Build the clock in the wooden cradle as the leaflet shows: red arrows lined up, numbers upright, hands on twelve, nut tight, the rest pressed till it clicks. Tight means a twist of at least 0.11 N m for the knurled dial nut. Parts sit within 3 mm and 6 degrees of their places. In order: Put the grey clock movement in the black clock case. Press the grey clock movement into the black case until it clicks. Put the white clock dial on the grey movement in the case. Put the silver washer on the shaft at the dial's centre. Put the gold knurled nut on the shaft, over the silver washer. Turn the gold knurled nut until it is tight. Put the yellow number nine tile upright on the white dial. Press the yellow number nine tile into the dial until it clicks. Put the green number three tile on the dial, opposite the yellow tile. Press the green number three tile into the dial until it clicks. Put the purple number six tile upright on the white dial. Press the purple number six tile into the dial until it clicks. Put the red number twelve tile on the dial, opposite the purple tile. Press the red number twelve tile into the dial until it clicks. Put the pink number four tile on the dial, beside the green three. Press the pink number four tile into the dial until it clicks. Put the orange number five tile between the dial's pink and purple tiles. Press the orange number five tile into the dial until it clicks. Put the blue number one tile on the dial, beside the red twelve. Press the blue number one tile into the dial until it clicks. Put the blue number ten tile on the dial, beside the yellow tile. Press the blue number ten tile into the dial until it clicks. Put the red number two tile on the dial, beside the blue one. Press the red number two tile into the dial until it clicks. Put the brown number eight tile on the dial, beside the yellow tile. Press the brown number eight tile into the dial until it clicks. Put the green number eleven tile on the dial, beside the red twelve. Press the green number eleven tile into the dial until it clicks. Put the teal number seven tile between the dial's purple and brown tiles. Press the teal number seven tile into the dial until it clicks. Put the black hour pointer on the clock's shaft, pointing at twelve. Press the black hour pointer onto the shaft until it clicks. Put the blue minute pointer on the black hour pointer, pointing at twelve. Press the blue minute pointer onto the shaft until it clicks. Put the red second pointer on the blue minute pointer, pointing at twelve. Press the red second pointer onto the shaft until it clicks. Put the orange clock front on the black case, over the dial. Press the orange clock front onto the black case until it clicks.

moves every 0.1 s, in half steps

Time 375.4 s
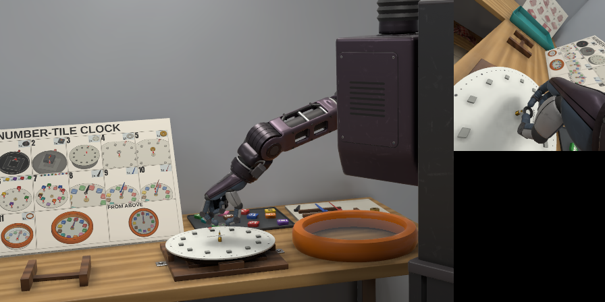C510 R492602635500600500401500514007t515524591i515551592m505538553r492535547l482535542e576539654

hold
Rt499507496i501494498r499501500
hold
R500498500
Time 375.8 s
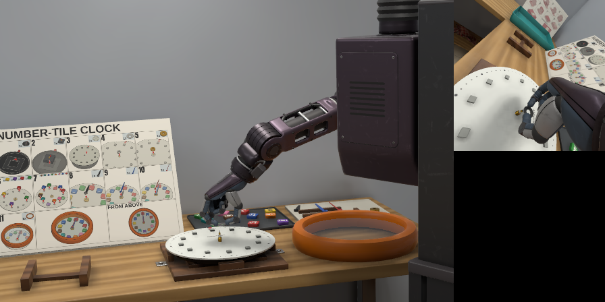C510 R492602635500600500401500514007t514525590i515551593m505538553r491536547l482535542e576539654

hold
R501500498t501505497i502492496
hold
hold
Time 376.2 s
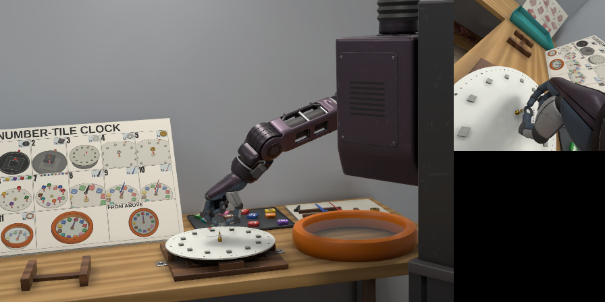C510 R492602635500600500401500514007t514525590i516551593m505538553r491536547l482535542e576539654

R496510495
R494522491
R494530491498500499500
R495530492
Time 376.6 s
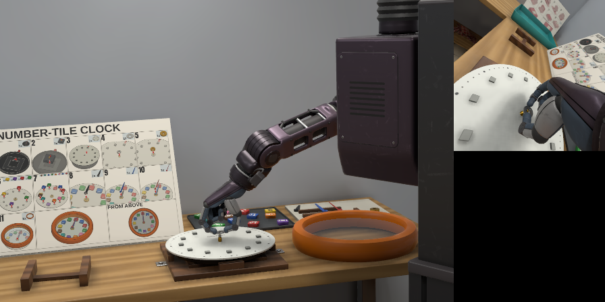C510 R491607634500600499401500514007t514525590i516551593m505538553r491536547l482535542e575542653

R498526496
R499520497
hold
hold
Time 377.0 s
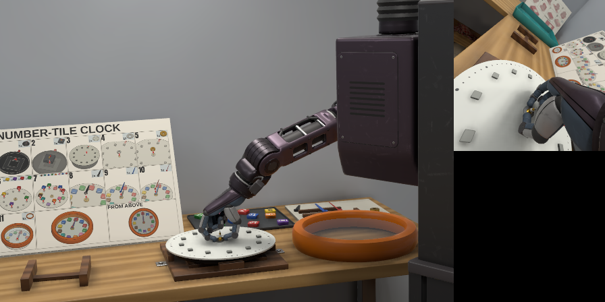C510 R491610634500600499401500514007t514525590i516552593m505538553r491536547l482535542e574544652

R499500497
hold
hold
Rt500503499i500495497
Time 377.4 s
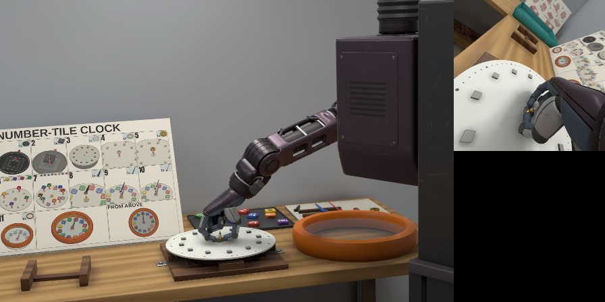C510 R491610634500600499401500514007t514525590i516552593m505538553r491536547l482535542e574544652

Rt500501500i500499500
Rt500498500i500502500
Rt499496501i500504500
Rt499492500i499511499m500500501r500499501l500499501
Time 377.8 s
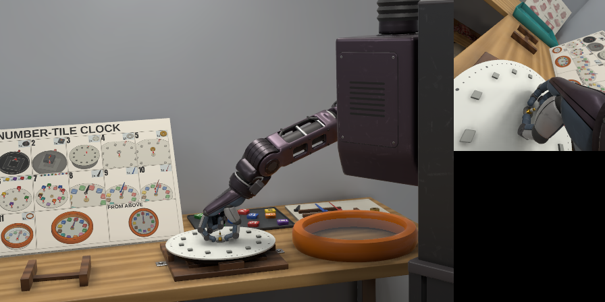C510 R491610634500600499401500514011t514523591i516554593m505538553r491536547l482535542e574544652

Rt499493500i498511499m500499505r500500503l501498502
Rt500495500i498507499m500500505r500499505l500499503
Rm500500505r500499503l501498504
R499492497m500500505r501498504l500499505
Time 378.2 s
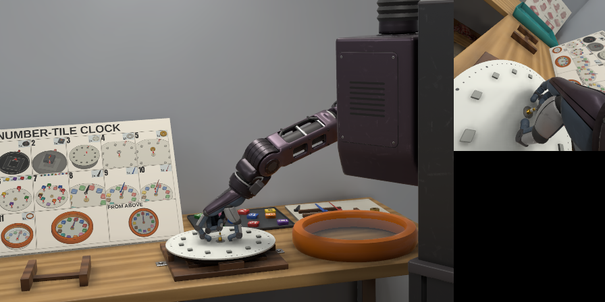C510 R491610634500600499401500514021t513516591i514563592m505537558r491535551l482534546e574544652

R499474497m500499504e501480506
R499458497m500500503r500499503e502468508
R501450498m500500501
R501458498l501500501
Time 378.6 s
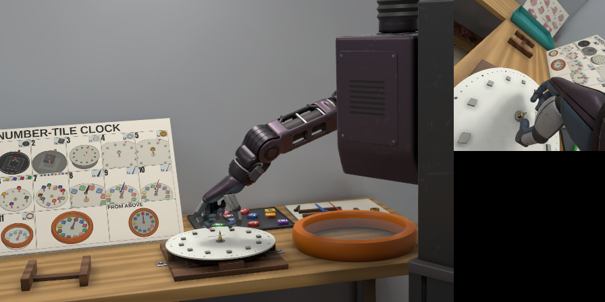C510 R491602634500600499401500514021t513516591i514563592m505537562r492533555l482533549e574539654

R499476497
hold
hold
hold
R510492506500504500500
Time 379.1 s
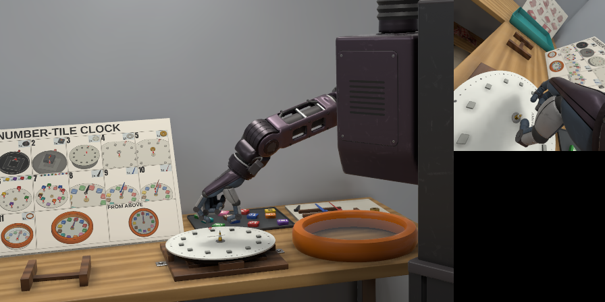C510 R491600634500600499401500514021t513516591i514563592m505537562r492533555l482533550e575538654

R524482518500508500500
R550474536500518500500
R571472552500526500500
R586478566502530501500e588482510
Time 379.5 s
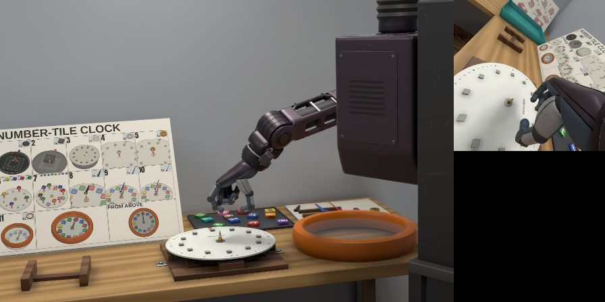C510 R498597640500600499403500523021t513516591i514563592m505537562r492533555l482533550e585535656

R593488570503532499500e596480506
R596496572501532498500
R595500571498532499500
R595500571500532500500
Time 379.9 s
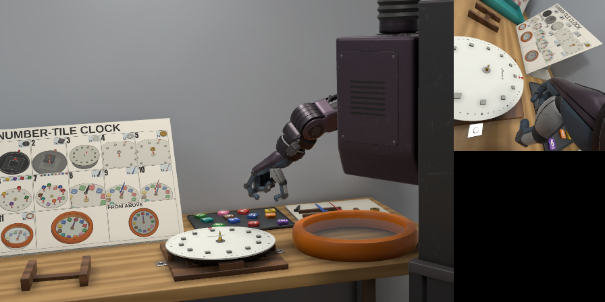C510 R520594657500600500412500547021t513516591i514563592m505537562r492533555l482533550e605533656

R595500571500532500500
R595498574501532498500
R594500573501530498500
R595500571501532498500
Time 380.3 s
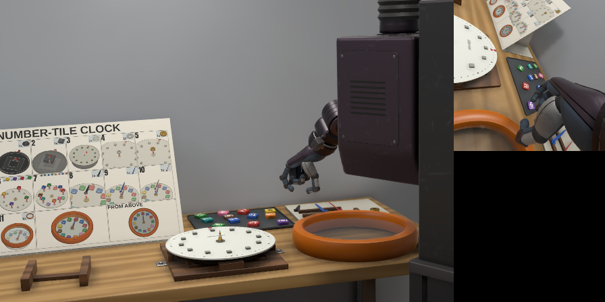C510 R540594672500600500424500565021t513516591i514563592m505537562r492533555l482533550e622531652

R593500570500532500500
R594498573500532500500
R594498573501532498500
R594498573501532498500
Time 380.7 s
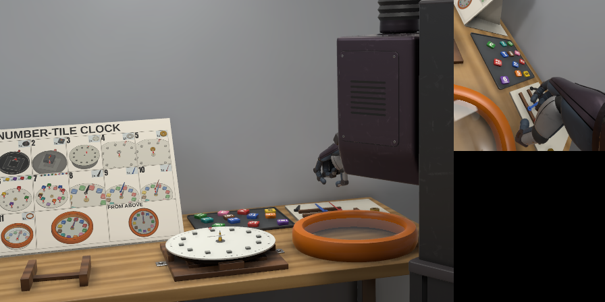C510 R557594685499600499439500579021t513516591i514563592m505537562r492533555l482533550e633529646

R594502573501532498500
R592514572500534500500
R588530567501534498500
R575552557503534499500e495506504
